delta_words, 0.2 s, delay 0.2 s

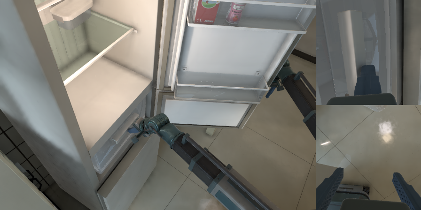R 666 957 881, 0 100 0, 99 0 13, 80. L -65 909 581, -49 80 35, 70 60 -39, 0. Camera 1086, 5 77 63, 100 -7 0

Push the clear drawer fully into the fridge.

R right 0 L left 22 away 14 tipaway 0
